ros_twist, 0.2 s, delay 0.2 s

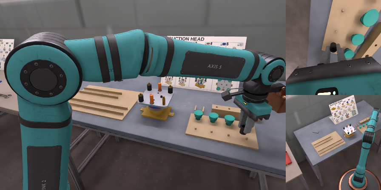R 629 -449 880, 0 0 -100, 73 69 0, 21. Camera 60 -453 1315, 68 53 -51, 58 -81 -8

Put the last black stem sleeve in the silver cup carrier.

twist: {linear: {x: -0.043, y: 0.248, z: 0.129}, angular: {x: 0.00, y: 0.00, z: 0.00}}
gripper: {position: 0.000}
